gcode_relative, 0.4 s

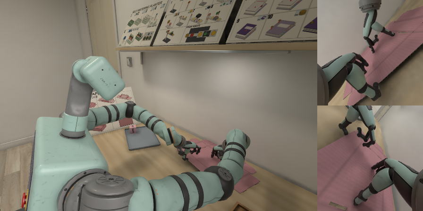R 702 -66 769, 1 0 -100, 29 96 0, 62, tips 12 -12 103, 12 89 104, 5 36 63. L 619 25 776, 19 -2 -98, -98 8 -19, 35, tips 12 -6 92, 13 -70 91, 5 -36 62. Base. Camera 74 -505 1314, 51 79 -32, 84 -55 -2

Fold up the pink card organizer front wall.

T1 G91 G1 X0.0 Y0.3 Z0.0 A0.0 B0.0 C0.0 S46.6
T1 M100 (thumb) 1.8 0.9 -0.1
T2 G91 G1 X9.7 Y-0.7 Z18.4 A0.0 B0.0 C0.0 S17.1
T2 M100 (thumb) 0.1 -3.0 -0.9
